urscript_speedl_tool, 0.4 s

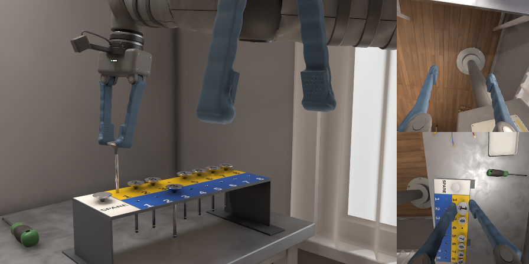R -153 124 800, -12 98 -15, -79 0 62, 31. L 65 28 382, 0 100 0, 75 0 66, 124. Camera 336, 0 14 99, 100 0 0

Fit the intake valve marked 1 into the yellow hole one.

speedl(in_tool([-0.021, 0.000, 0.106, 0.00, 0.00, 0.00]), a=5) # right
rq_move(253) # right
speedl(in_tool([0.000, 0.000, 0.000, 0.00, 0.00, 0.00]), a=5) # left
rq_move(0) # left
